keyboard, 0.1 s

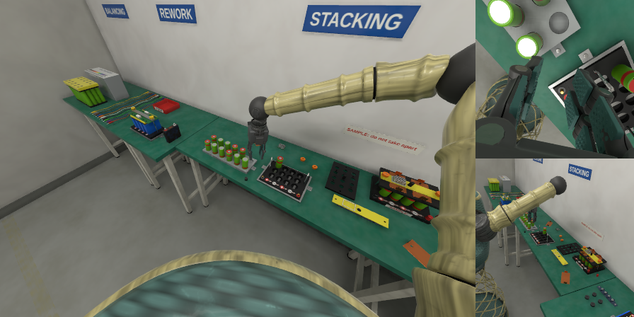R 86 515 559, 1 100 0, 100 -1 8, 39. Camera 645, 0 70 71, 100 0 0

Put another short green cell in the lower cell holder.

> a14 f4 s1
